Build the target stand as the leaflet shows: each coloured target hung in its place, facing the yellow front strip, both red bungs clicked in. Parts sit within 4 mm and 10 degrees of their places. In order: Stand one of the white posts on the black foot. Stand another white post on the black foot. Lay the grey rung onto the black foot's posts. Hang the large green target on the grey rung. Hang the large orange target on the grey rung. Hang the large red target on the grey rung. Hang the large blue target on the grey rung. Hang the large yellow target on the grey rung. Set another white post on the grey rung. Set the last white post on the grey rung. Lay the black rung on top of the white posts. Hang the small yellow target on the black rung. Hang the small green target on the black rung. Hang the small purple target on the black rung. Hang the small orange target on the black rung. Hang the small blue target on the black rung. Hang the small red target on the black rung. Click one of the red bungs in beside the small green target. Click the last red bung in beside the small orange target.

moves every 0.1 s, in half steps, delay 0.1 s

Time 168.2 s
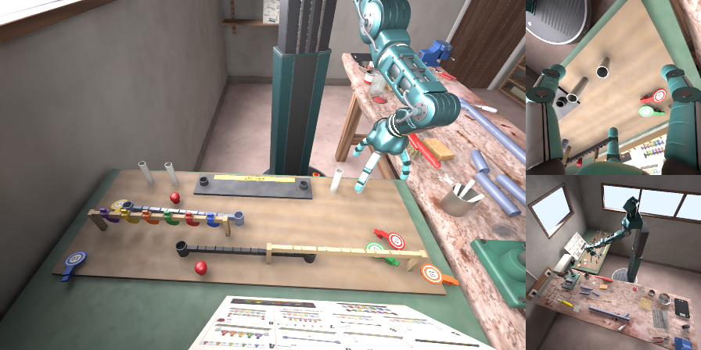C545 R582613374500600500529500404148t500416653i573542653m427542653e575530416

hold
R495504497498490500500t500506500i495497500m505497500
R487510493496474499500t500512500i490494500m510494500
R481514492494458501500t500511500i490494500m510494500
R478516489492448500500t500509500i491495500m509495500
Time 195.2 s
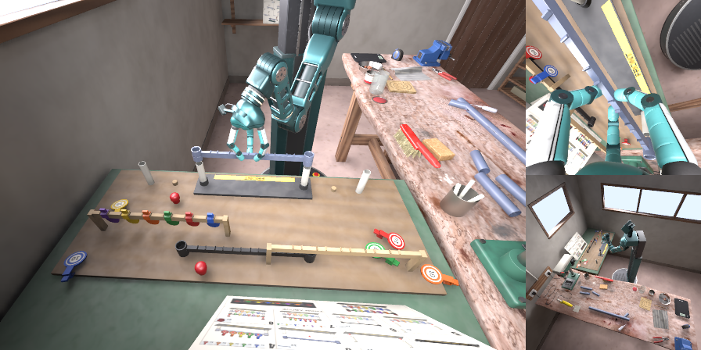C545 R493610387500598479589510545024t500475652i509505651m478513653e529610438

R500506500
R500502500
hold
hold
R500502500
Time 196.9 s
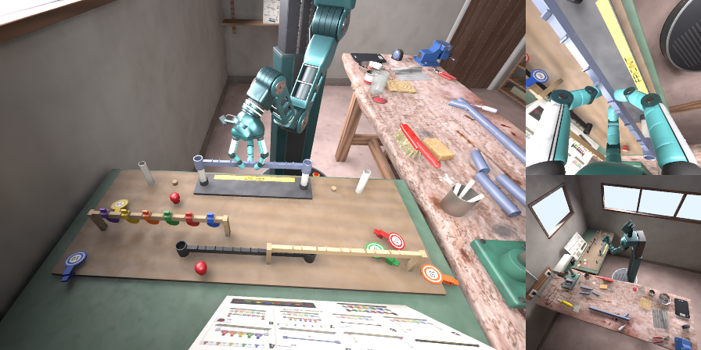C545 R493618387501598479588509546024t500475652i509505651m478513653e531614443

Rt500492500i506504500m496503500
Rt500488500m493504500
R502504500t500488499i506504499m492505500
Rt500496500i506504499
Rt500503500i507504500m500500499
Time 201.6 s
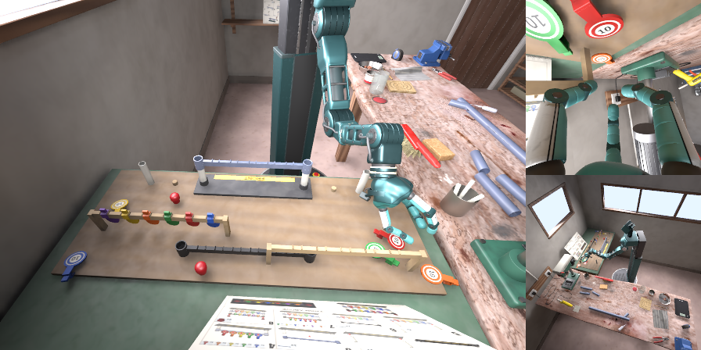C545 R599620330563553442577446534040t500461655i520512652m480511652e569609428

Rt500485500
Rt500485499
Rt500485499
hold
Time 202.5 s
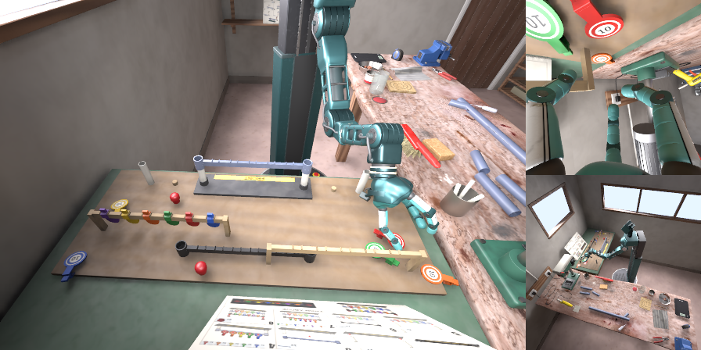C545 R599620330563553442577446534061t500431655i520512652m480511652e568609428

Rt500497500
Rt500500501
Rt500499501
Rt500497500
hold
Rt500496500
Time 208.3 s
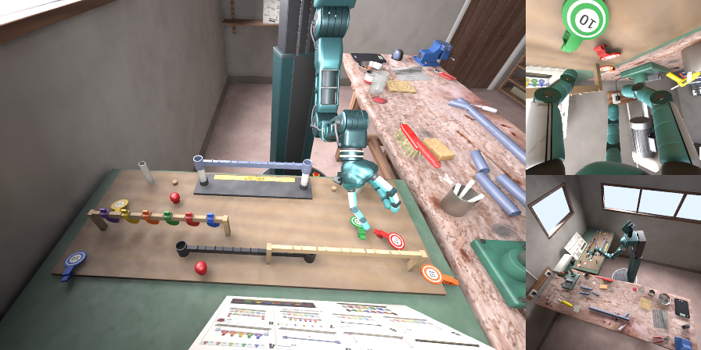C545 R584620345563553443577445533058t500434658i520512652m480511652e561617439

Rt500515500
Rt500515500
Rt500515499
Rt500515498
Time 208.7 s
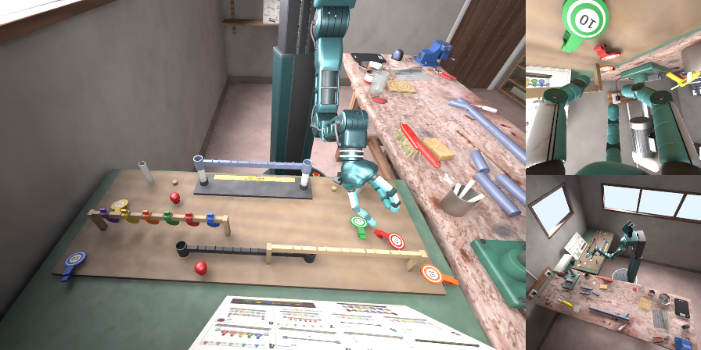C545 R584620345563553443577445533046t500453659i520512652m480511652e561617439

R500500500500502498500t500519494
R497504493506514491500
R495508485514526485500
R493512478518536477500
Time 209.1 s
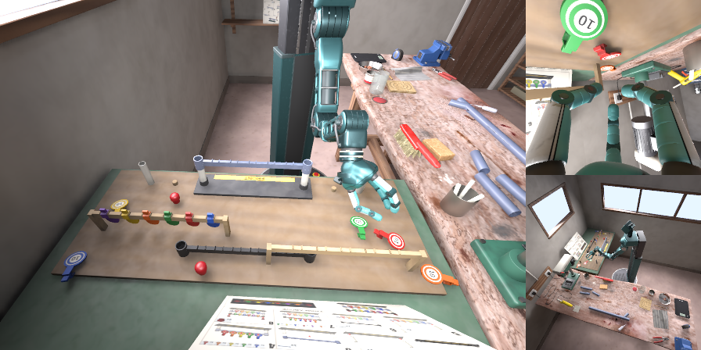C545 R584621345561552441577443529032t500474654i520512652m480511652e561617439

R492516473520542474500
R492516473523544472500
R494514474523546470500
R495514476523546472500
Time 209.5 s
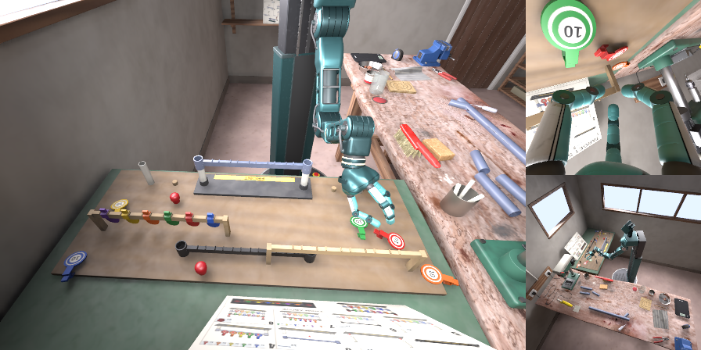C545 R582624339552551432568427497030t500476653i520512652m480511652e562615435

R495514476523546472500
R495514478521546472500
R496512481519546472500
R497512485518548473500
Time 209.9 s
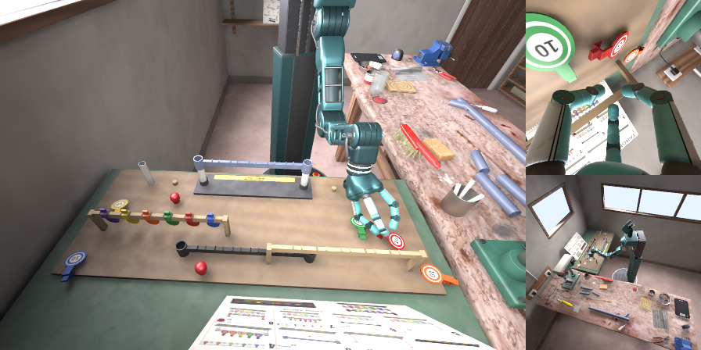C545 R580627334538553424544418464030t500476653i520512652m480511652e563611430

R497510487518548473500
R498510489518548473500
R498510489518548473500
R498510491518548473500
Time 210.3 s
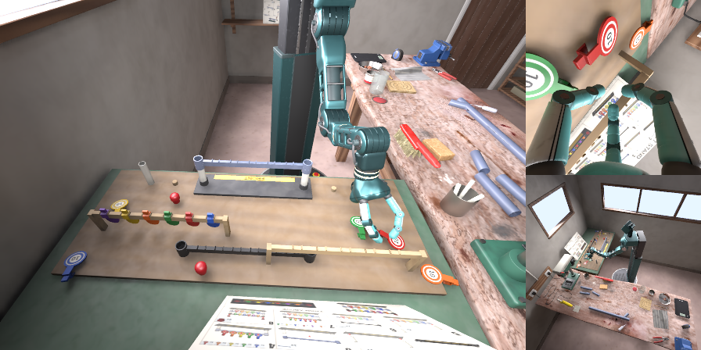C545 R579629331521558421510419443030t500476653i520512652m480511652e565607427

R497508493520548474500
R497506497522548476500
R497504497522548476500
R494504499524548477500
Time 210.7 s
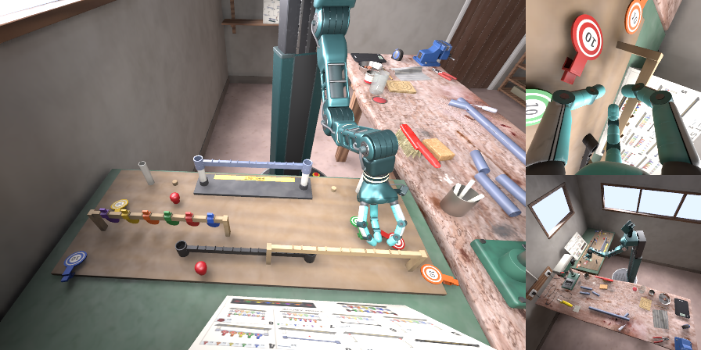C545 R578632329505567426472430434030t500476653i520512652m480511652e566603422

R492502500526546475500
R491496504528544476500
R490494508530544476500
R489490514532544479500
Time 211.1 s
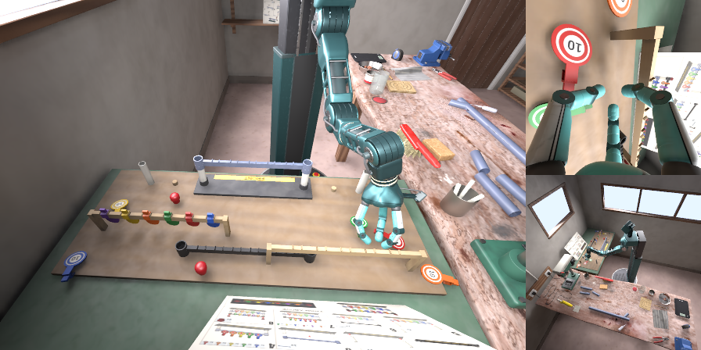C545 R577632330494581441439451438030t500476653i520512652m480511652e565596416

R488488518532542479500
R490486518529536480500
R490486518526530483500
R490488516520522486500
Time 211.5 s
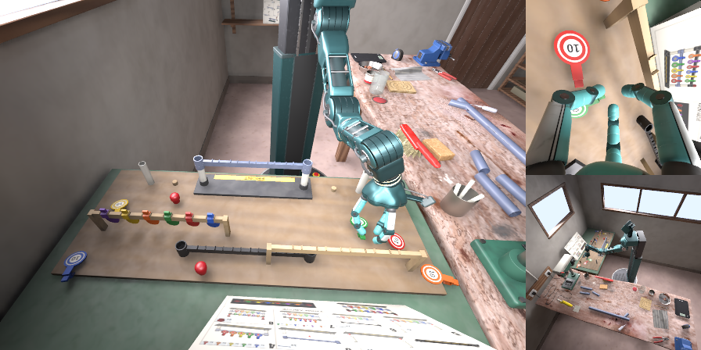C545 R574630334493593464416475452030t500476653i520512652m480511652e562587411

R493492515514516491500
R496496509510510494500
R497496505505504497500
R499498504502502498500
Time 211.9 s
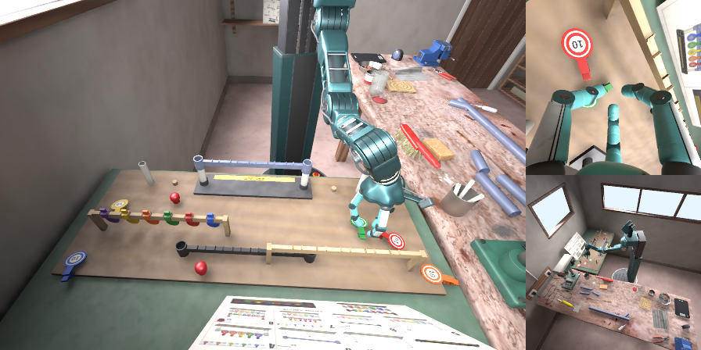C545 R573629337496597476408487462030t500476653i520512652m480511652e560584409

hold
R500500500
hold
hold
R499522496500502498500
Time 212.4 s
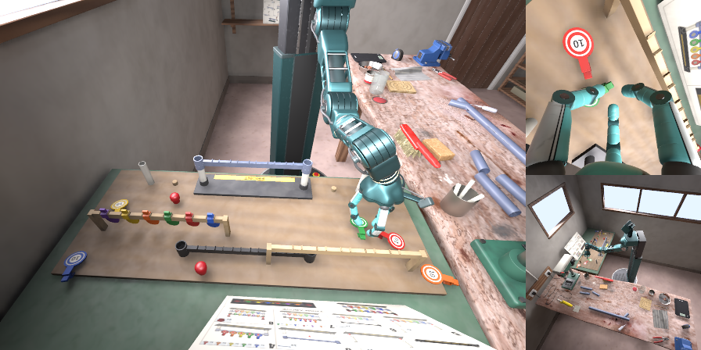C545 R573628338496597477408488463030t500476653i520512652m480511652e559584409

R498544491
R498550491
R500540492
R499530494
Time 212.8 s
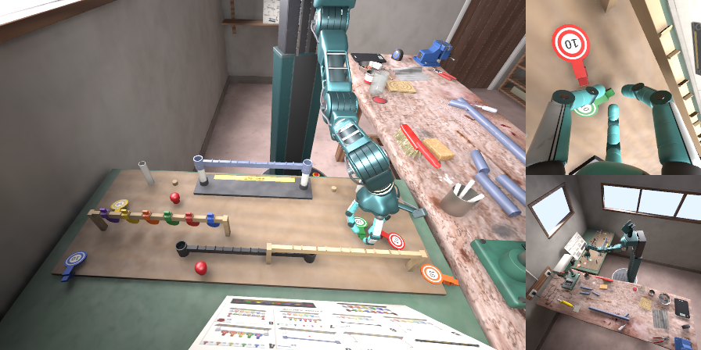C545 R572637336497597478408489464030t500476653i520512652m480511652e559583409

R499518494
R498510498
R500504500
hold
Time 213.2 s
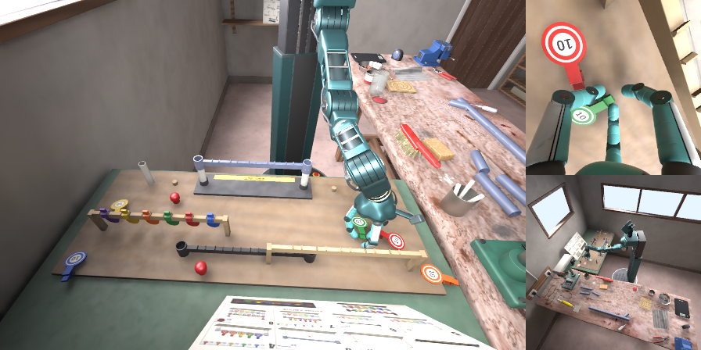C545 R572641336497597477408489463030t500476653i520512652m480511652e559582408

hold
Rt500505500i496498500m504498500
hold
Rt500505500i496498500m504498500
Rt500505500i496498500m504498500
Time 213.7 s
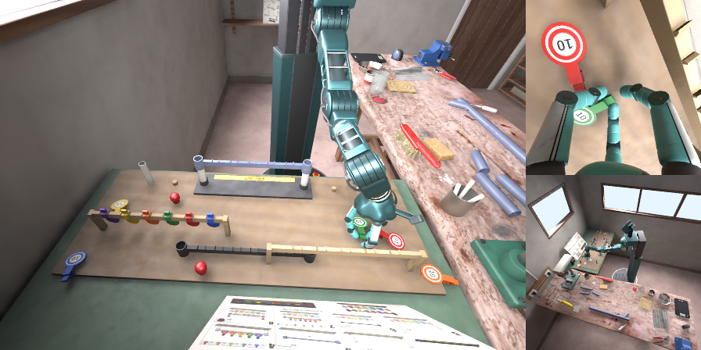C545 R572640336497597477408489463023t500481653i517510652m483510652e559582408

Rt500504500i496498500m504498500
Rt500502499i498499499m502499499
Rt500506497i493496496m508495496
Rt500510495i488493493m513492492
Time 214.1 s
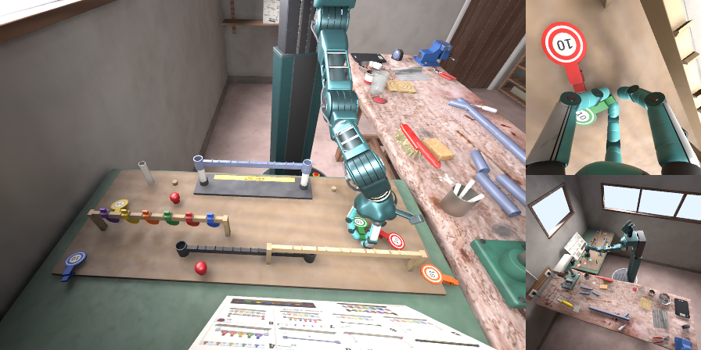C545 R572640336497597477408489463016t500484652i514508652m486508652e559582408

R500494500t500512494i487492492m515491491
R500482500t500512494
R500474500i494497497
R500468498m515491492
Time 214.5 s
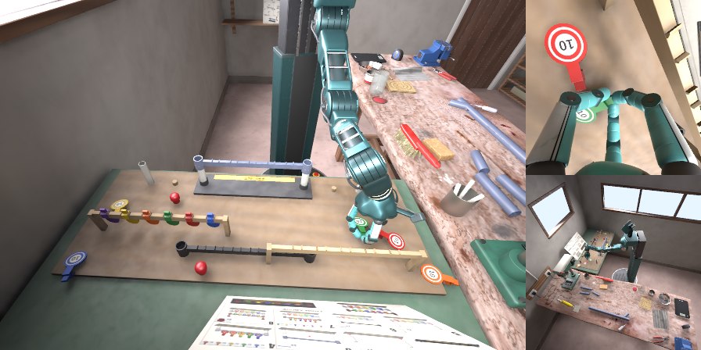C545 R572638336497597477408489463007t500486652i505503647m487507651e559582408

R500474500
hold
hold
R500500500
hold
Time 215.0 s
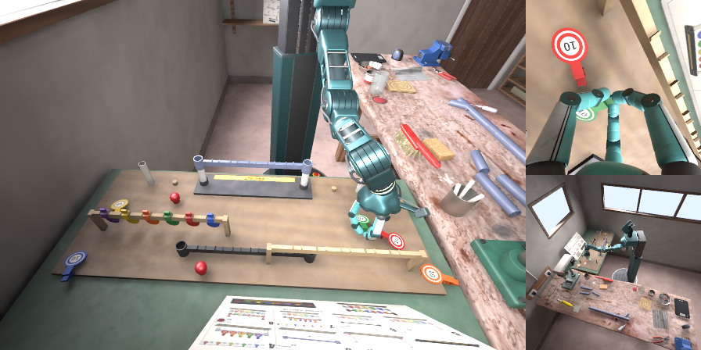C545 R572634335497597477408489463007t500485652i505503647m487507652e559581408

R499494506497504497500i496497498m514491492
R492486519490512490500m513491492
R485482529485516486500t500511495m513491492
R480476541481518483500m513491492
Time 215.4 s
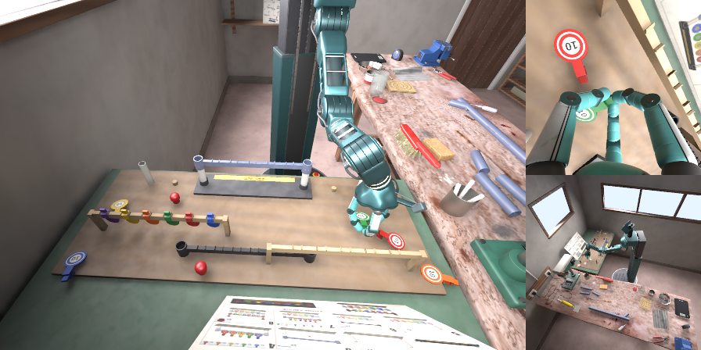C545 R571632338500596472405492469007t500486652i506503648m487507652e558588411

R478470550477520482500m513491492
R477466556473520482500t500510495i497497497m512491492
R472458567470518481500i497498498m511491493
R463448582465518482500i498498498m511491493
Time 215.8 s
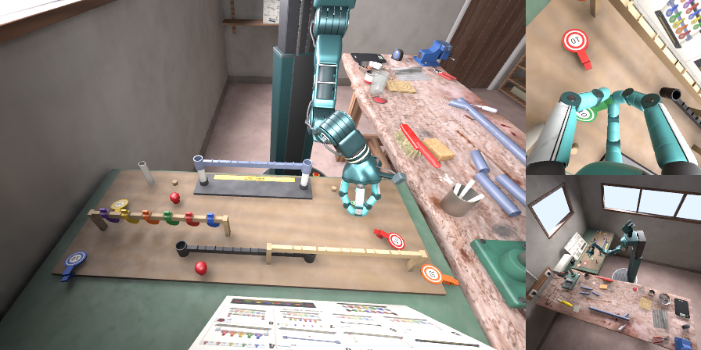C545 R567625348507589455401500484007t500485652i506503648m487507652e553606425

R454442594462516485500i497498498m511491493
R448440601463512491500i497497498m511490493
R444444602461508499500t500511495i496497498m512490493
R438450601459506507500i496497498m512490493
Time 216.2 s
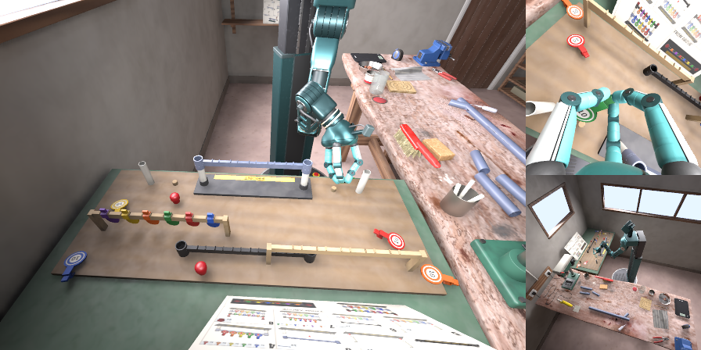C545 R556612368509572431400506493008t500485652i506503648m487507652e548620445

R428458592457504517500i496497498m512490493
R416466581455502527500t500510495i497497498m511490492
R406480560455500533500t500509495i498497498m510490493
R397494538458498540500t500509496i498498499m510490494
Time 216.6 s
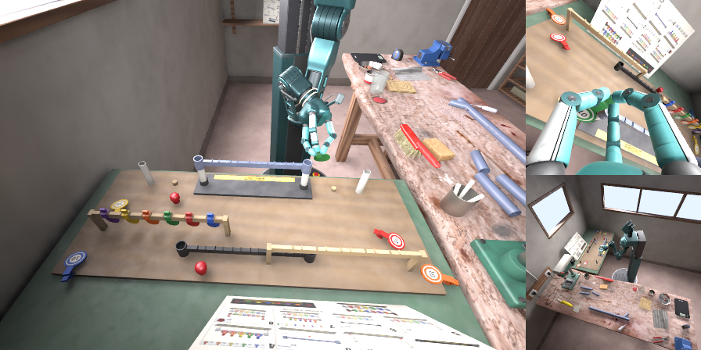C545 R540603387499546411401490496008t500485652i506503648m487507652e546628465

R395506519464496541500i499498499m509491494
R400514506471496538500i498497498m510490493
R416514499478496532500i498497498m510490493
R437512498486496524500i498498499m509490494
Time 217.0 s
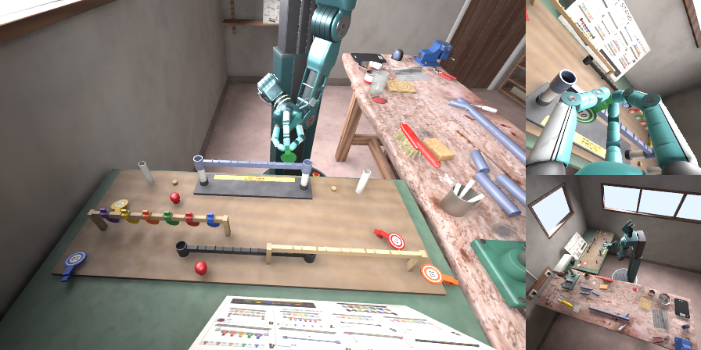C545 R518603390493520402408462498008t500485652i506503648m487507652e546629475

R460510497494498517500i499498499m509491494
R476506497497500512500i499498499m509490494
R486502497499500506500t499508496i499498499m508491494
R492502498499500504500i499498499m508491494
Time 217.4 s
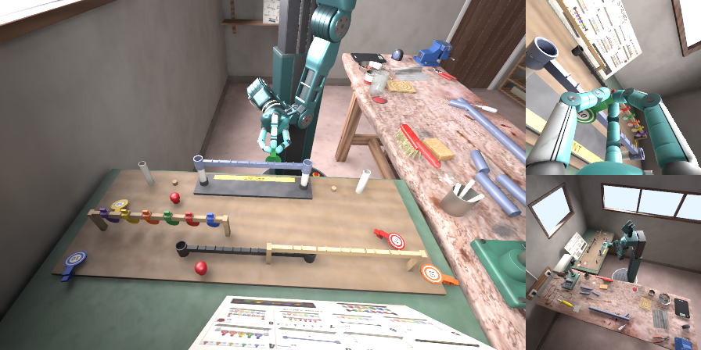C545 R510605390494514401413452499008t500485652i506504648m487507652e543629475

R496502501t499509495i499498499m508491494
Ri498497499m509490494
R500500500t499510495i497497498m510489493
Rt499511495i496496497m511488493
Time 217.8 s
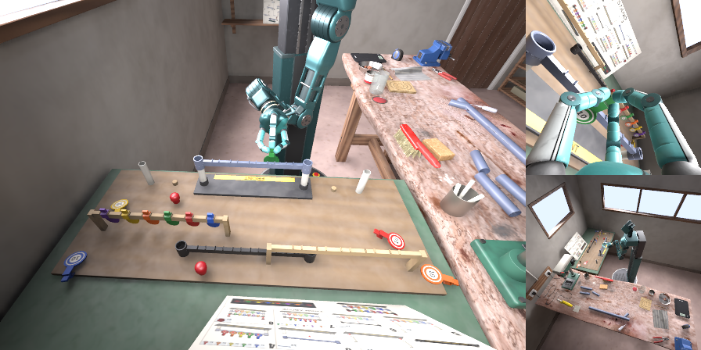C545 R510605390493514401413450499008t500485652i506504648m487507652e542629474

Ri495496496m512488492
R500504498496500499500i496496497m512488492
R499512494489498502500t499511494i496496497m512488492
R498518489487498501500t499511494i497496498m511488492
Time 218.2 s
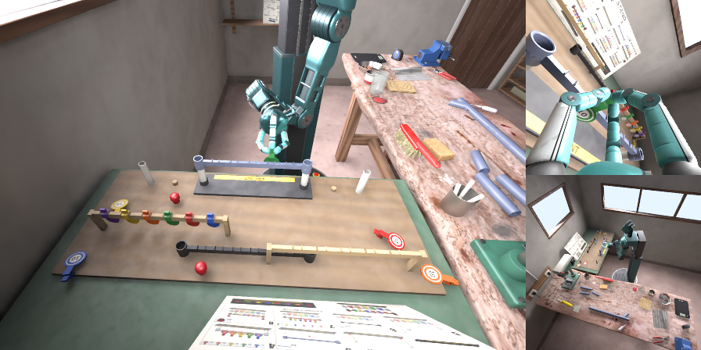C545 R510606389494512401413451500007t500486652i505503647m487507652e542629475

R499518487491498502500t499511494i497496498m511488492
R499518487496500501500i497496498m512488492
R499518494t499512494i496496497m512487491
R500518498t499512494i496496497m512487491
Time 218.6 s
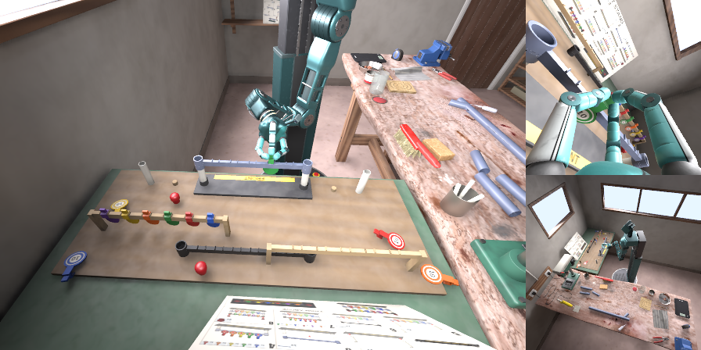C545 R509609387494506400414450502007t500486651i506503648m487507652e545629476

R502514502t499512494i496496497m512487491
R502512502t499511495i496496497m512487492
Rt499512494i496496497m512487491
Rt499512494i496496497m512487491
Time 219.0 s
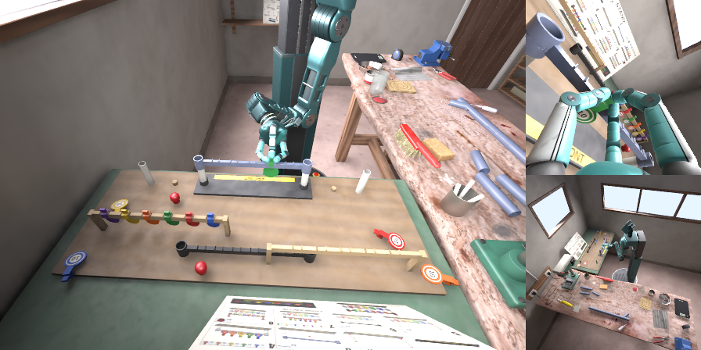C545 R509612387494506400414450502007t500486652i506503648m487507651e547630477

Rt499511494i496496497m511487492
Rt499511494i496496497m511487492
Rt500506498i498498499m506493497
R500502500t500500501i500500501m501500500
Rt500499500i501501500m499500500
Rt500499499m499501499
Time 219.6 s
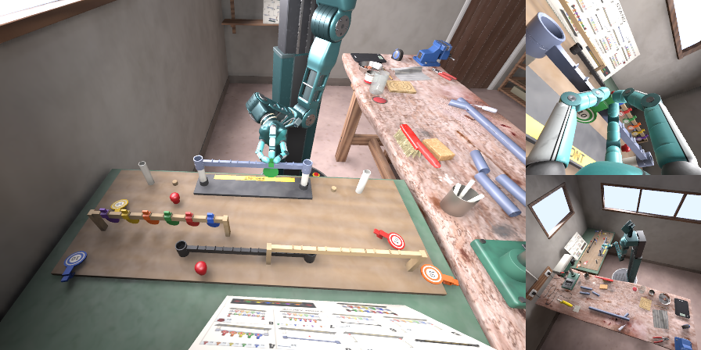C545 R509612387494506400414450502009t500484653i506504649m487508652e547630477

R500494500t500498499i502501499m498501499
R500482500t500498500i503502500m497502500
R500468500t500496500m496502500
R500458500t500497500i504503501m498501500
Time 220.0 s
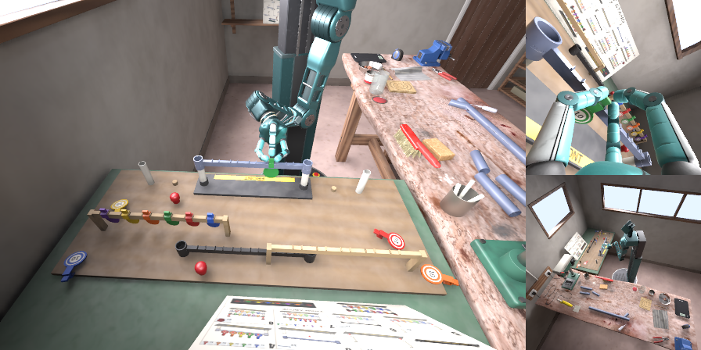C545 R509610387494506400414450502014t500482652i508505648m484509652e546630477

R500454500i506504503m498501500
R500452500i507504504m499501501
R500462498t500499500i506504503
hold
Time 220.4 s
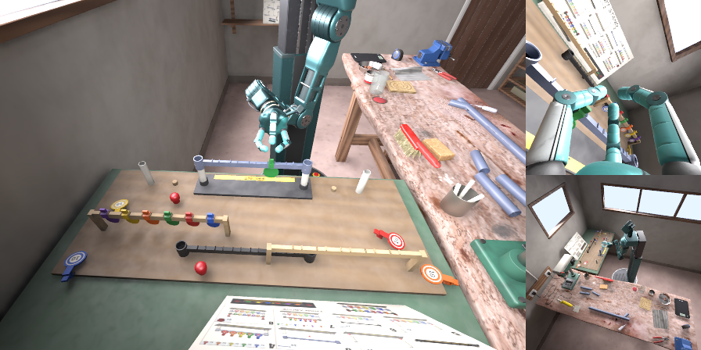C545 R509600387494506400414450502023t500479652i515509651m482510652e542628474

R500496500i503502501
hold
hold
B504500500
B517500500
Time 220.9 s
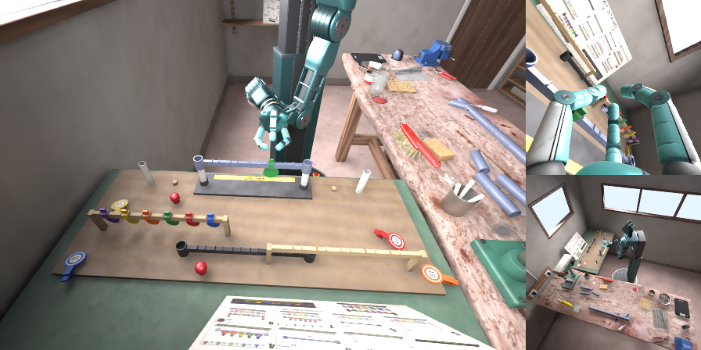C545 R509599387494506400414450502027t500478652i519511652m481511652e540628473

B532500499
B543500499
B545500499
B539500500
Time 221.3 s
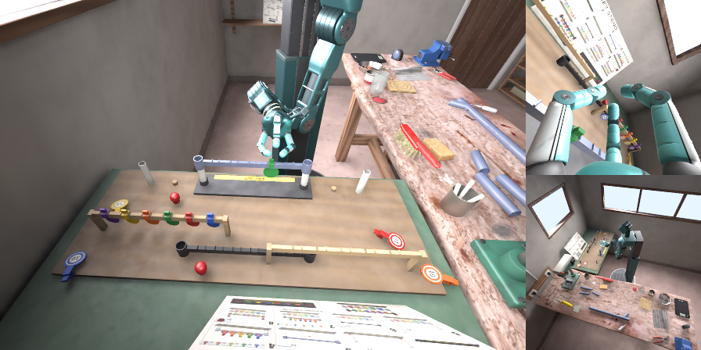C545 R513599376494506400414450502027t500478652i519511652m481511652e544628462

B525500500
hold
Rm499500500
hold
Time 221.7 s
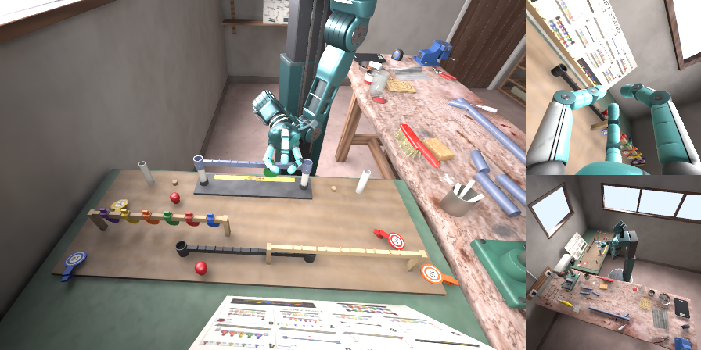C545 R516599364494507400414450502027t500478652i519511652m481511652e547628450

hold
hold
hold
hold
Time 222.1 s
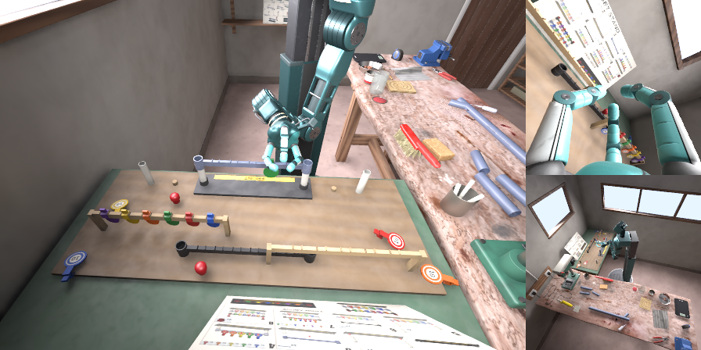C545 R516599365494506400414450502027t500478652i519511652m481511652e547628451

hold
hold
hold
R533504483512500492500
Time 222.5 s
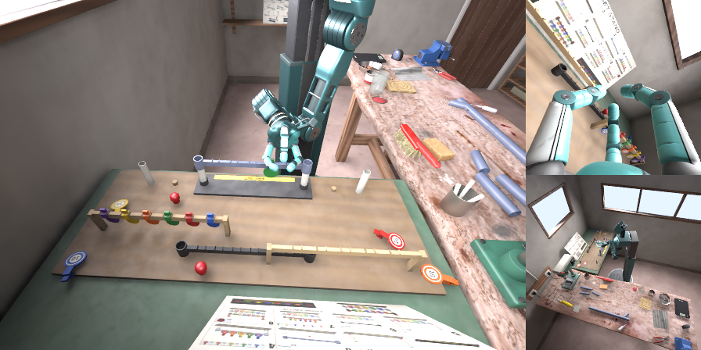C545 R516599365494506400414450502027t500478652i519511652m481511652e547628451

R568508464522500485500
R593512452532500479500
R603514444536500476500
R608514441538498476500
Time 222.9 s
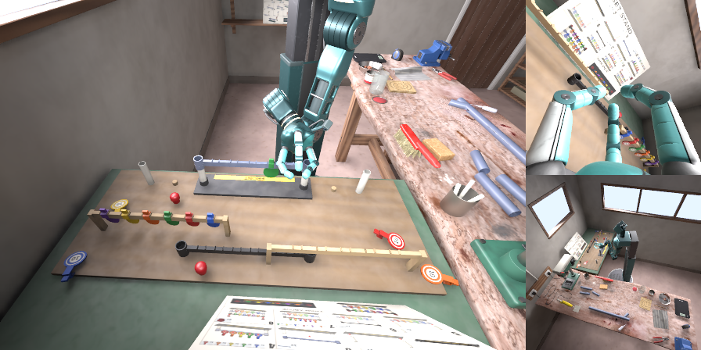C545 R528601358495521402409459495027t500478652i519511652m481511652e549628446

R610514441537498474500
R610516441537500474500
R610516439536502476500
R610518439536502476500
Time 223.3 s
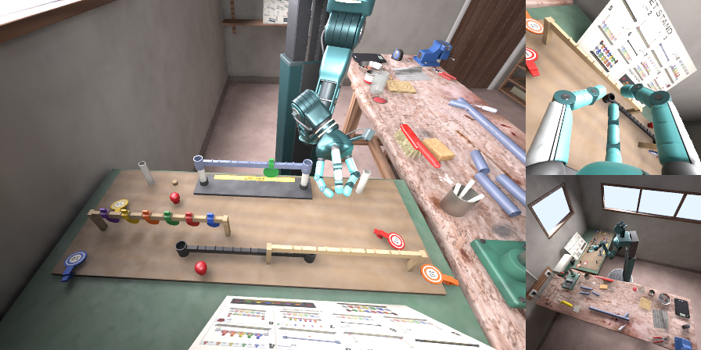C545 R552605346502548412403479487027t500478652i519511652m481511652e552624432

R610520439536504476500
R610524441536506477500
R610526441536508479500
R610530443537510480500
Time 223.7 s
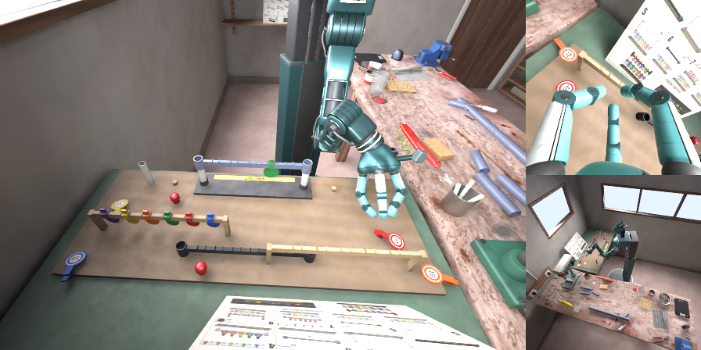C545 R577610333509569429401500488027t500478652i519511652m481511652e560618418

R607536445538512478500
R605544446540516478500
R598550447540518478500
R585552452537518480500
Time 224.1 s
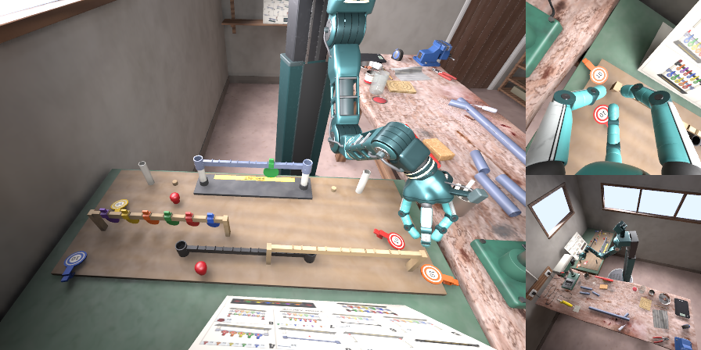C545 R601619322515586451401517500027t500478652i519511652m481511652e571608405

R567548458533516483500
R548538470524512487500
R532526479515510489500
R518518486508506492500
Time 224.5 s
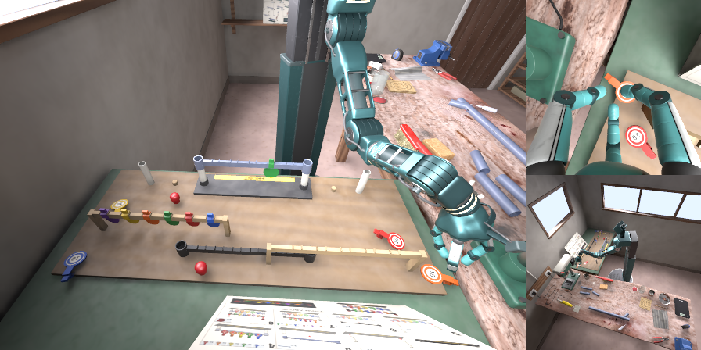C545 R617629314521594472405526517027t500478652i519511652m481511652e578597396

R510510492505504495500
R505508495
hold
R500502498500500500500
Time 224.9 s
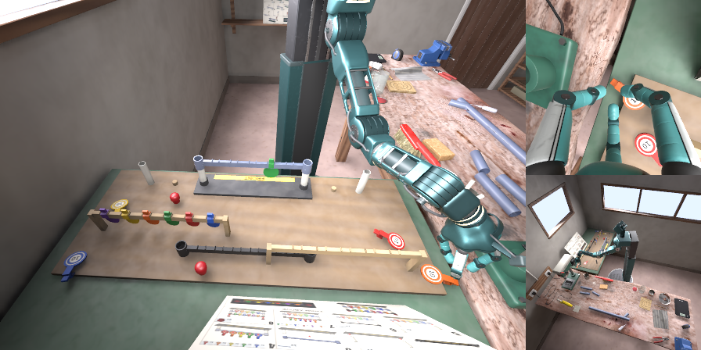C545 R620632312524594476407529522027t500478652i519511652m481511652e579594394

R500500500
hold
hold
R505522495500506500500
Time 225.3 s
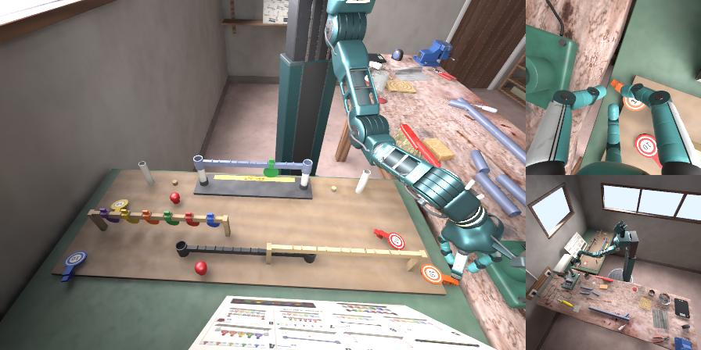C545 R620632312524594476407529522027t500478652i519511652m481511652e579594394

R509544490502510500500
R511548488502508502500
R509538488500506502500
R508530494
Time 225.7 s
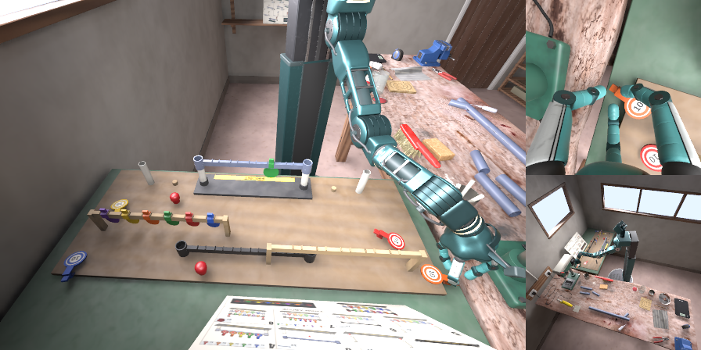C545 R621639310522595476408528527027t500478652i519511652m481511652e580593393

R505520495
hold
hold
R500502500
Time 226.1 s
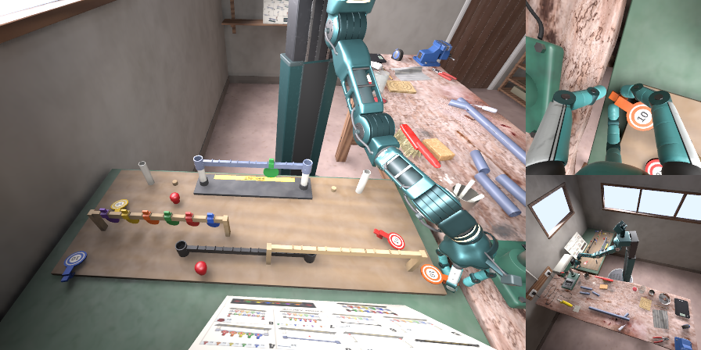C545 R622643309521595475408528528027t500478652i519511652m481511652e581591393

hold
Rt500502500i498499500m502499500
Rt500504500i496498500m504498500
hold
Rt500504500i496498500m503498500
Rt500504500i496498500m503498500
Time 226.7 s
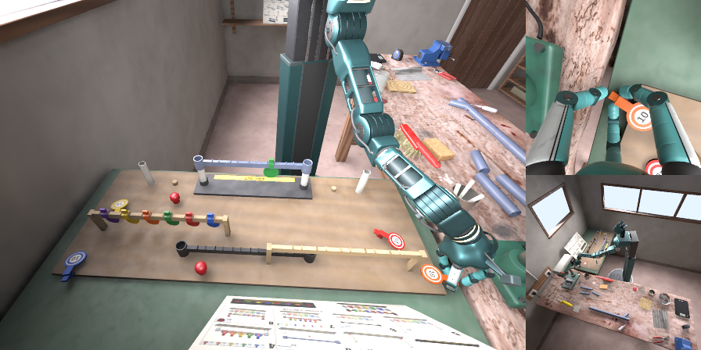C545 R622644309521595475408528528021t500482652i516509652m484509652e581592393

Rt500501499i496498498m503498498
Rt500504497i491495494m509495495
Rt500508495i486492491m514492492
Rt500509495i485491491m515491491
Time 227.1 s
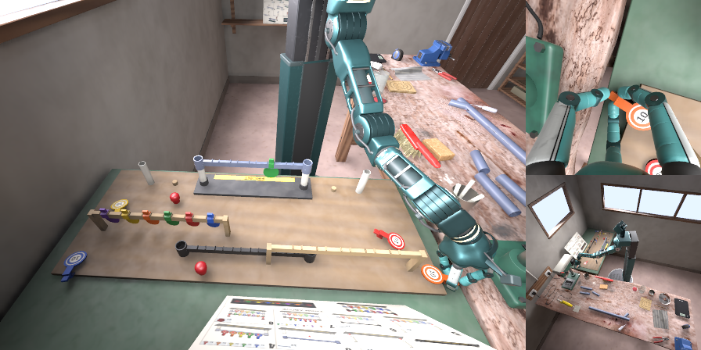C545 R622644309521595475408528528016t500485651i514508652m485508652e581592393

Rt500506497i486492492
R500498500
R500490500t500501500
R500480500
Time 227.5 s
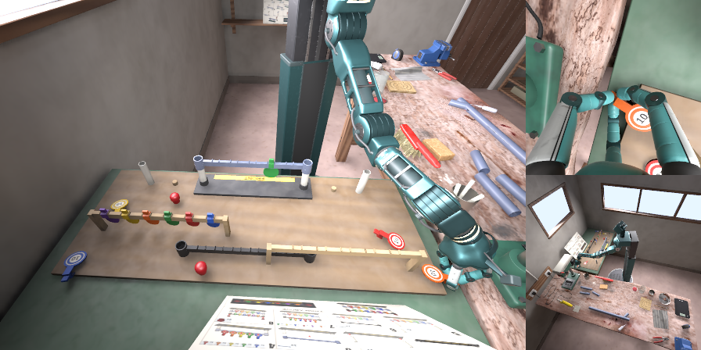C545 R622644309521595475408528528010t500492647i513507651m486508651e581592393

R500472500
R500466500
R500462500
R500464500
